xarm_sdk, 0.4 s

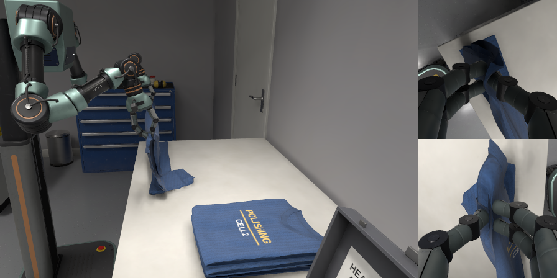R 409 -323 243, 28 -3 -96, -94 19 -28, 2, tips 0 -6 147, 12 13 147, -12 13 147. L 458 271 243, 28 -2 -96, 82 -52 25, 0, tips 0 8 146, 12 -8 147, -12 -9 146. Base. Camera 336 -1391 559, 26 92 -31, 96 -26 2
right.set_servo_cartesian([409.1, -323.1, 242.6, -163.5, 1.8, -101.2])
right.set_gripper_position(12)
right.move_thumb(0.0, -6.4, 146.5)
right.move_index(11.5, 12.6, 146.7)
right.move_middle(-11.5, 12.5, 146.7)
left.set_servo_cartesian([457.9, 271.2, 242.5, 165.3, -7.3, 59.5])
left.set_gripper_position(0)
left.move_thumb(0.0, 7.7, 145.9)
left.move_index(11.5, -7.9, 146.7)
left.move_middle(-11.5, -8.5, 146.3)
base.move(0.0, 0.0, 0.0)

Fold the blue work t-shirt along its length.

right.set_servo_cartesian([432.6, -325.9, 224.4, -165.3, 1.5, -102.2])
right.set_gripper_position(0)
right.move_thumb(0.0, 24.1, 127.3)
right.move_index(11.5, -10.9, 135.9)
right.move_middle(-11.5, -10.7, 135.9)
left.set_servo_cartesian([481.7, 268.1, 225.3, 166.8, -5.8, 62.5])
left.move_thumb(0.0, -21.6, 127.6)
left.move_index(11.5, 15.1, 134.9)
left.move_middle(-11.5, 13.1, 135.5)
base.move(-0.1, 0.0, 0.0)
